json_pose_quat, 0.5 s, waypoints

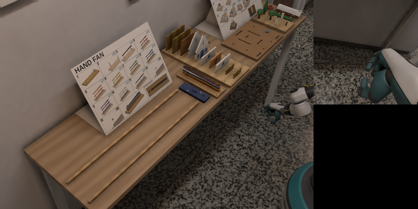R 379 -349 469, 28 1 -96, 37 -92 10, 11, tips 17 28 107, 17 66 108, 7 43 74, -10 41 66, -21 39 59. Base. Camera 993 899 1866, -1 -70 -72, -100 2 0
{"arm": {"position": [0.379, -0.349, 0.469], "rotation": [0.021, 0.971, 0.193, 0.142], "gripper": 0.011, "thumb": [0.017, 0.028, 0.107], "index": [0.017, 0.066, 0.108], "middle": [0.007, 0.043, 0.074], "ring": [-0.010, 0.041, 0.066], "little": [-0.021, 0.039, 0.059]}, "base": [0.000, 0.000, 0.000]}

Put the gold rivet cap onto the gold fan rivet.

{"arm": {"position": [0.278, -0.360, 0.423], "rotation": [0.002, 0.995, 0.096, 0.000], "index": [0.017, 0.066, 0.107]}}
